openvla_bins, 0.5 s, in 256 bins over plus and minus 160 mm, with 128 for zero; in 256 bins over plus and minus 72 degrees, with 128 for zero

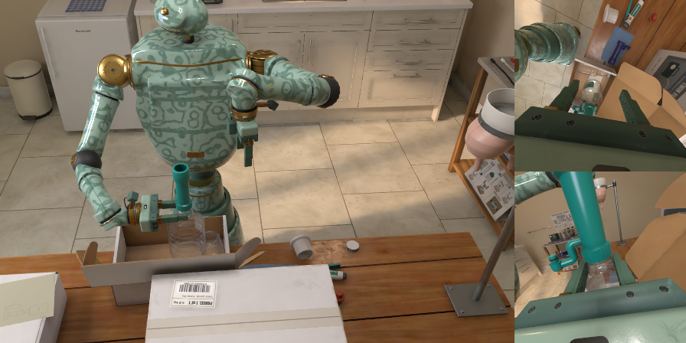R -214 113 1457, 99 -6 10, 12 62 -77, 44. L -36 -50 1383, -2 79 62, 27 60 -75, 74. Base. Camera 1285, 1 -78 -63

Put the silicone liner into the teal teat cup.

128 128 128 128 128 128 70 216 123 153 128 103 109 172 128 128 128
